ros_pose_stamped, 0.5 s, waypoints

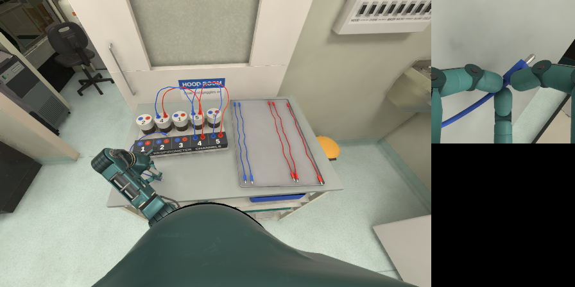R 424 210 907, -17 -33 -93, -98 -2 18, 9, tips 0 -10 136, 15 9 134, -10 6 136. Base. Head -8 54. Camera 102 -10 1570, 58 -8 -81, -14 -99 0
pose: {position: {x: 0.4236, y: 0.2103, z: 0.9069}, orientation: {x: 0.712, y: -0.675, z: 0.056, w: 0.182}}
gripper: {position: 0.0089}
thumb: {thumb_x: 0.0000, thumb_y: -0.0098, thumb_z: 0.1359}
index: {index_x: 0.0150, index_y: 0.0086, index_z: 0.1337}
middle: {middle_x: -0.0097, middle_y: 0.0056, middle_z: 0.1357}
base: {forward: 0.0000, left: 0.0000, turn_left: 0.000}
head: {pan: -0.144, tilt: 0.950}

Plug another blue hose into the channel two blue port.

pose: {position: {x: 0.4546, y: 0.2174, z: 0.9628}, orientation: {x: 0.634, y: -0.755, z: 0.125, w: 0.115}}
gripper: {position: 0.0000}
thumb: {thumb_x: 0.0000, thumb_y: -0.0078, thumb_z: 0.1343}
index: {index_x: 0.0146, index_y: 0.0090, index_z: 0.1337}
middle: {middle_x: -0.0061, middle_y: 0.0038, middle_z: 0.1337}
